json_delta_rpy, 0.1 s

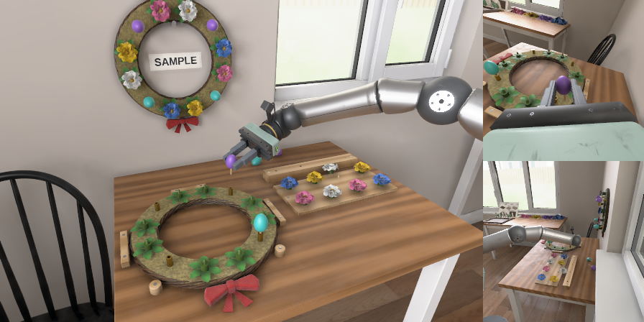R 826 49 110, 39 85 -35, 92 -33 22, 28. Base. Camera 483 645 454, 42 -79 -45, -88 -47 0

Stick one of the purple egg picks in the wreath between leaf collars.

{"arm": {"position": {"x": -1.8, "y": 5.5, "z": -1.3}, "rotation": {"roll": 3.8, "pitch": 2.7, "yaw": 0.1}, "grip": 0.00}}
